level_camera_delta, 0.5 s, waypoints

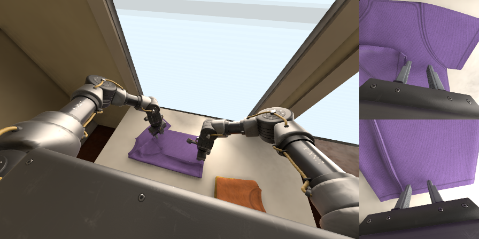R 129 757 259, 0 100 0, 24 0 97, 40. L -141 757 408, 0 100 0, 70 0 71, 40. Base. Head 14 54. Camera 785, 0 81 58, 100 0 0

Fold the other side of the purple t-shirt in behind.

R513459548 L501459547500500500500 B500500500
